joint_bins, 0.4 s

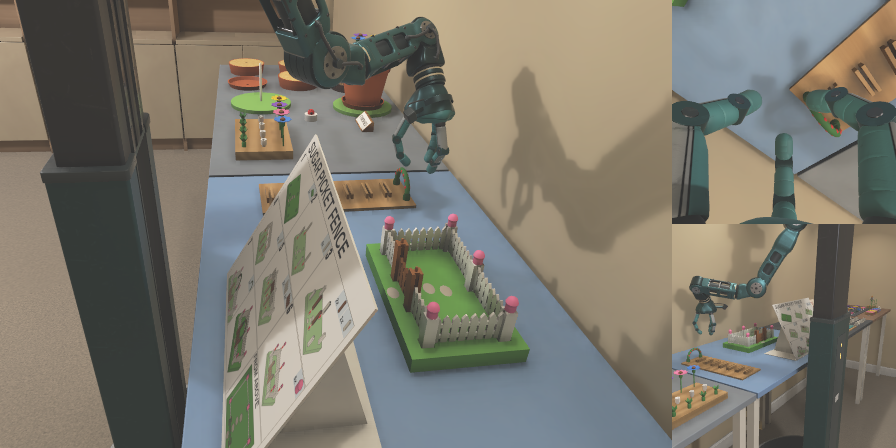R joints -33 23 75 -41 -108 -83, 460 161 129, 0 -1 -100, -27 96 -1, 46, tips 0 -31 153, 27 16 152, -27 16 152. Torso joints 822. Base. Camera 76 -784 559, 18 84 -51, 98 -18 5

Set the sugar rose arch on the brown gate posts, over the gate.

101 152 69 133 163 141 79 128 128 128 128 128 128 128 128 128 128 128 128 128
